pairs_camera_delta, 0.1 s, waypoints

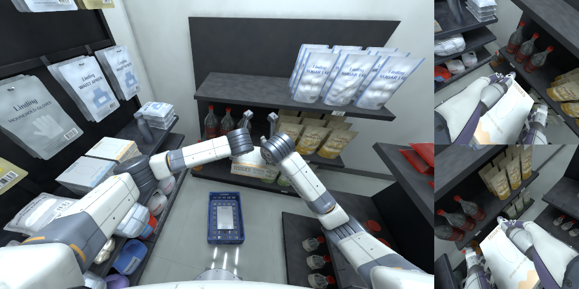R 152 23 638, -56 10 82, 83 9 55, 30, tips 69 87 87, 32 128 112, 6 138 116, -21 130 110, -46 110 96. L 142 21 641, 71 27 65, 65 11 -75, 30, tips 68 -88 86, 32 -128 110, 6 -138 116, -21 -130 111, -46 -110 96. Base. Head 0 45. Camera 1483, 0 -71 -71

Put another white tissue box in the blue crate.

R: position x=-6 y=+14 z=+14 rotation rx=+0.2 ry=-0.6 rz=+0.8 grip=+1 thumb thumb_x=+0 thumb_y=+1 thumb_z=-1 index index_x=+1 index_y=+3 index_z=-3 middle middle_x=+0 middle_y=+0 middle_z=+0 ring ring_x=+1 ring_y=-2 ring_z=+2 little little_x=+3 little_y=-12 little_z=+8 | L: position x=+6 y=+16 z=+12 rotation rx=-0.3 ry=+0.6 rz=-0.7 grip=-1 thumb thumb_x=-1 thumb_y=-1 thumb_z=+0 index index_x=+0 index_y=-1 index_z=-1 middle middle_x=+0 middle_y=+0 middle_z=+1 ring ring_x=+0 ring_y=+1 ring_z=+0 little little_x=+3 little_y=+11 little_z=+7 | head pan=+0.1 tilt=+0.1
